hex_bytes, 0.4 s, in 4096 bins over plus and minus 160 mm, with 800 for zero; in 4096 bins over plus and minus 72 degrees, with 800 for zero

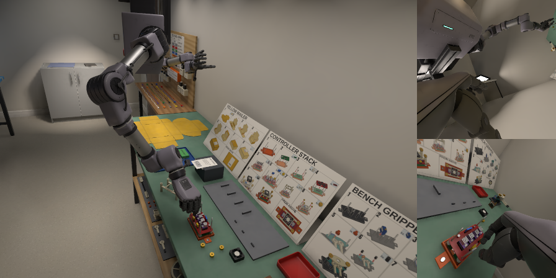R -19 650 698, 2 99 -11, 73 -9 -68, 1, tips 15 35 124, 22 60 126, 5 44 74, -11 40 66, -27 38 59. L 21 229 1455, 87 -18 -46, 49 39 78, 96, tips 15 12 123, 26 -105 124, 5 -106 125, -16 -106 122, -40 -102 103. Base. Camera 727, 3 44 90, 100 -7 0

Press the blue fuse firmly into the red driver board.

81D8187EF8017F97EAFD98008008007FE7F87F4800800800800800800800800800800800800800800800000800800800800800800800800800800800800800800800800800800
